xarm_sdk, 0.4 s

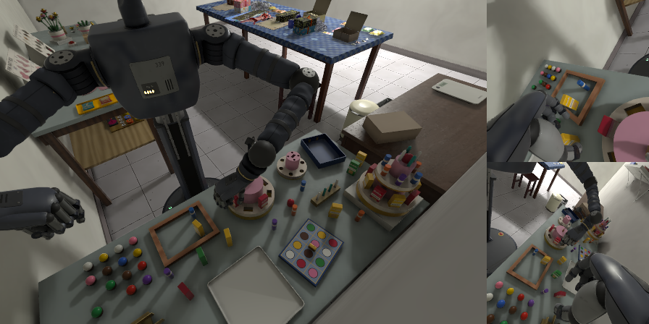R 540 -249 353, 0 0 -100, -21 98 0, 25, tips 15 19 125, 15 74 125, 6 43 74, -10 40 66, -21 39 59. L 475 99 125, 10 -3 -99, 24 97 0, 28, tips 15 -17 124, 15 -77 125, 7 -43 74, -10 -40 66, -21 -39 59. Base. Camera 876 16 740, -65 22 -73, 38 93 -5
right.set_servo_cartesian([540.5, -249.3, 352.9, -179.9, 0.0, -168.0])
right.set_gripper_position(219)
right.move_thumb(15.0, 19.0, 124.6)
right.move_index(15.3, 74.2, 125.5)
right.move_middle(6.2, 43.3, 73.8)
right.move_ring(-9.9, 40.1, 65.9)
right.move_little(-21.5, 39.4, 59.4)
left.set_servo_cartesian([474.8, 98.9, 124.9, -180.0, 6.1, 165.9])
left.set_gripper_position(248)
left.move_thumb(14.8, -17.1, 124.0)
left.move_index(14.6, -76.8, 125.2)
left.move_middle(6.6, -43.4, 73.9)
left.move_ring(-9.8, -39.9, 66.1)
left.move_little(-21.1, -38.6, 59.4)
base.move(0.0, 0.0, 0.0)

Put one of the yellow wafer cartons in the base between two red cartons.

right.set_servo_cartesian([540.5, -249.4, 352.8, -179.9, -0.1, -167.9])
right.set_gripper_position(221)
right.move_thumb(15.2, 18.7, 124.6)
right.move_index(15.3, 74.8, 125.5)
right.move_middle(6.2, 43.7, 73.7)
right.move_ring(-9.9, 40.0, 65.1)
right.move_little(-21.2, 39.4, 58.8)
left.set_servo_cartesian([487.7, 91.9, 124.5, -180.2, 7.1, 183.3])
left.set_gripper_position(246)
left.move_thumb(15.0, -17.4, 124.0)
left.move_index(14.6, -76.2, 125.2)
left.move_middle(6.6, -43.4, 74.1)
left.move_ring(-9.8, -39.9, 66.2)
left.move_little(-20.9, -38.6, 59.3)
